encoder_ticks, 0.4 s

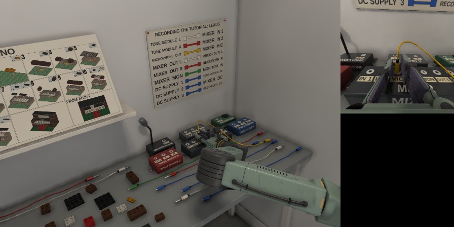R joints -28 100 117 108 5 -64 60, 902 -213 70, 97 -22 -11, -22 -98 2, 20. Torso joints 581. Base. Camera 226 595 706, 66 -61 -43, -70 -71 -8
1727,3187,3375,3274,2103,1317,2735,20,581,0,0,2048

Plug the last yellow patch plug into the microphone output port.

1719,3193,3370,3293,2098,1309,2737,20,581,0,0,2048
